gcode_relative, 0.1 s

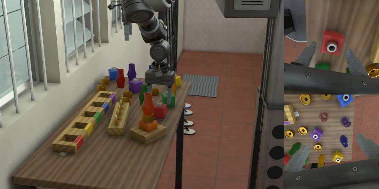R 516 -367 1057, 0 0 -100, 0 -100 0, 110. L 349 8 880, 0 0 -100, 97 -23 0, 68. Base. Camera 292 1540 1511, 8 -93 -37, -100 -8 -1

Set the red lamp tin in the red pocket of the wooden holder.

T2 G91 G1 X-0.4 Y0.3 Z-8.3 A-0.2 B0.1 C0.0 S67.6
